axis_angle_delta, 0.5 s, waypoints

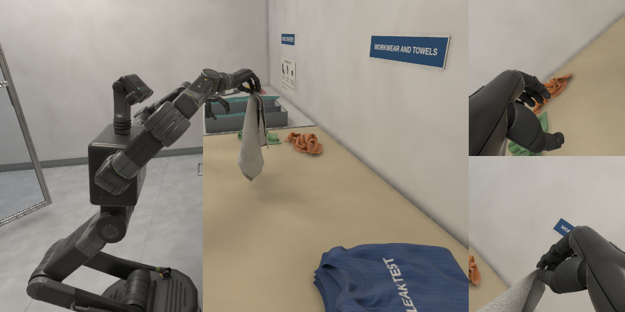R 582 19 1234, 61 37 -70, 60 36 71, 0, tips 15 39 124, 21 52 126, 3 52 125, -12 47 122, -28 49 109. L 473 403 1051, 41 -8 -91, -89 17 -41, 57, tips 15 -10 125, 21 -83 126, 4 -83 126, -12 -83 122, -27 -85 109. Base. Camera 371 -1199 1458, 9 92 -37, 99 -12 -6

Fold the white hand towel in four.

right position: 5.0 4.8 0.4; rotation: 0.15 -0.22 0.96 5.2; gripper: 0.0; thumb: 0.5 3.6 -1.9; index: -0.2 -2.2 -1.1; middle: 0.1 -1.0 -0.5; ring: 0.0 0.0 0.0; little: 0.0 0.0 0.0
left position: 0.4 0.6 -0.3; rotation: 0.19 0.64 -0.74 2.8; gripper: 5.8; thumb: 0.0 0.0 0.0; index: 0.0 0.0 0.0; middle: 0.0 0.0 0.0; ring: 0.0 0.0 0.0; little: 0.0 0.0 0.0
base: 0.0 0.0 0.0
